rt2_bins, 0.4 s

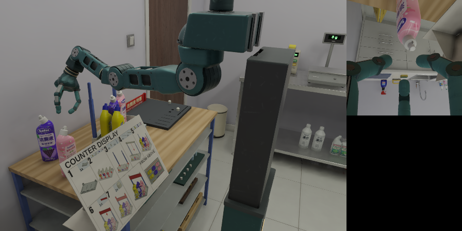R 670 10 289, -26 58 -77, -93 7 36, 43, tips 0 -30 153, 26 15 152, -26 15 152. Base. Camera -188 693 718, 41 -82 -41, -89 -46 2

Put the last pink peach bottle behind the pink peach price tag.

0 116 134 101 133 134 124 182 128 128 128 128 128 128 128 128 128 128 128 128
